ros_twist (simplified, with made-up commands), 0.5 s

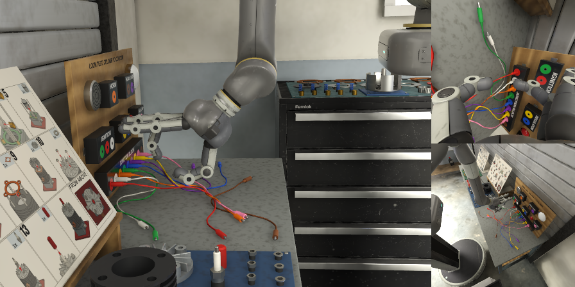R 614 171 110, 69 19 -70, 67 19 71, 38, tips 0 -32 158, 30 123 159, 0 30 160, -30 125 157. Base. Camera 275 1131 411, 22 -94 -24, -97 -22 -3

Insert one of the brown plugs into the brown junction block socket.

twist: {linear: {x: -0.035, y: 0.036, z: -0.002}, angular: {x: -0.40, y: -0.08, z: 1.29}}
gripper: {position: 0.038}
thumb: {thumb_x: 0.000, thumb_y: 0.000, thumb_z: 0.000}
index: {index_x: 0.000, index_y: 0.000, index_z: 0.000}
middle: {middle_x: 0.000, middle_y: 0.000, middle_z: 0.000}
ring: {ring_x: 0.000, ring_y: 0.000, ring_z: 0.000}
cmd_vel: {linear: {x: 0.000, y: 0.000}, angular: {z: 0.000}}
